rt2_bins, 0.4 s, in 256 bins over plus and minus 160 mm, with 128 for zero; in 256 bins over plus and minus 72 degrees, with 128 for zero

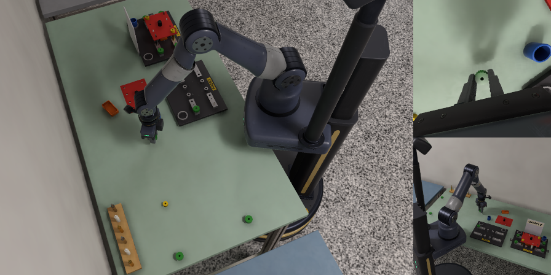R 509 156 861, 0 0 -100, -1 -100 0, 25. Base. Camera 214 857 2134, 6 -49 -87, -99 -12 -1

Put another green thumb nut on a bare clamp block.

0 120 59 146 127 128 193 211 128 128 128
